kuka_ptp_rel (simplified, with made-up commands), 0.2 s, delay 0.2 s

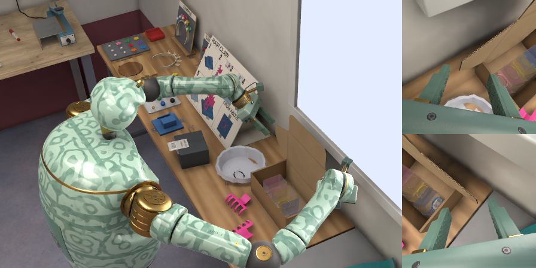R joints 78 59 -57 80 117 -84 -4, 619 -361 207, 42 40 -82, 69 -73 0, 55. L joints 85 26 -72 77 95 -63 13, 663 42 197, 43 -55 -71, -79 -62 0, 55. Torso joints 296. Base. Camera -261 -1221 1479, 35 68 -64, 85 -51 -8

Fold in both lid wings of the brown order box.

R: PTP_REL {A1 -1.39, A2 -3.35, A3 -0.17, A4 -3.38, A5 -2.09, A6 2.04, A7 -2.63}
L: PTP_REL {A1 -0.70, A2 -4.28, A3 0.03, A4 -6.20, A5 -0.46, A6 1.16, A7 -3.66}
